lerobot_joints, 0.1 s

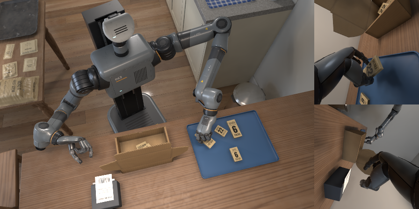R joints -24 23 50 127 -71 78 56, 378 -366 147, 94 3 -34, 2 99 15, 20, tips 17 22 124, 26 71 125, 6 44 75, -13 40 67. L joints 88 95 -98 134 64 -24 4, 553 181 77, 42 9 -90, -42 90 -11, 25, tips 16 -18 124, 26 -73 125, 6 -44 65, -13 -42 57. Torso joints 498. Base. Camera 786 -188 1147, -43 21 -88, 48 87 -3
{"right_j1.pos": -23.7, "right_j2.pos": 22.7, "right_j3.pos": 49.9, "right_j4.pos": 127.1, "right_j5.pos": -71.5, "right_j6.pos": 78.0, "right_j7.pos": 56.1, "right_grip.pos": 20, "right_thumb_x.pos": 17.1, "right_thumb_y.pos": 21.7, "right_thumb_z.pos": 123.6, "right_index_x.pos": 25.7, "right_index_y.pos": 71.2, "right_index_z.pos": 124.9, "right_middle_x.pos": 5.6, "right_middle_y.pos": 44.1, "right_middle_z.pos": 74.8, "right_ring_x.pos": -13.1, "right_ring_y.pos": 40.0, "right_ring_z.pos": 66.8, "left_j1.pos": 88.5, "left_j2.pos": 95.3, "left_j3.pos": -97.6, "left_j4.pos": 134.1, "left_j5.pos": 64.2, "left_j6.pos": -24.3, "left_j7.pos": 3.7, "left_grip.pos": 26, "left_thumb_x.pos": 16.1, "left_thumb_y.pos": -17.6, "left_thumb_z.pos": 123.5, "left_index_x.pos": 25.9, "left_index_y.pos": -73.2, "left_index_z.pos": 124.9, "left_middle_x.pos": 5.6, "left_middle_y.pos": -44.3, "left_middle_z.pos": 64.9, "left_ring_x.pos": -13.4, "left_ring_y.pos": -41.6, "left_ring_z.pos": 57.5, "t1.pos": 498.4, "forward.pos": 0.0, "left.pos": 0.0, "turn_left.pos": 0.0}

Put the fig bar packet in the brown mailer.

{"right_j1.pos": -23.6, "right_j2.pos": 22.8, "right_j3.pos": 50.0, "right_j4.pos": 127.1, "right_j5.pos": -71.4, "right_j6.pos": 78.0, "right_j7.pos": 56.3, "right_grip.pos": 20, "right_thumb_x.pos": 17.2, "right_thumb_y.pos": 21.7, "right_thumb_z.pos": 123.6, "right_index_x.pos": 26.2, "right_index_y.pos": 71.6, "right_index_z.pos": 124.9, "right_middle_x.pos": 5.6, "right_middle_y.pos": 44.2, "right_middle_z.pos": 74.9, "right_ring_x.pos": -13.1, "right_ring_y.pos": 40.0, "right_ring_z.pos": 66.9, "left_j1.pos": 97.1, "left_j2.pos": 93.8, "left_j3.pos": -97.2, "left_j4.pos": 132.4, "left_j5.pos": 93.4, "left_j6.pos": -27.3, "left_j7.pos": -17.3, "left_grip.pos": 10, "left_thumb_x.pos": 17.7, "left_thumb_y.pos": -26.7, "left_thumb_z.pos": 122.4, "left_index_x.pos": 25.4, "left_index_y.pos": -64.5, "left_index_z.pos": 123.6, "left_middle_x.pos": 5.6, "left_middle_y.pos": -44.7, "left_middle_z.pos": 64.0, "left_ring_x.pos": -13.4, "left_ring_y.pos": -42.2, "left_ring_z.pos": 56.8, "t1.pos": 497.4, "forward.pos": 0.0, "left.pos": 0.0, "turn_left.pos": 0.0}
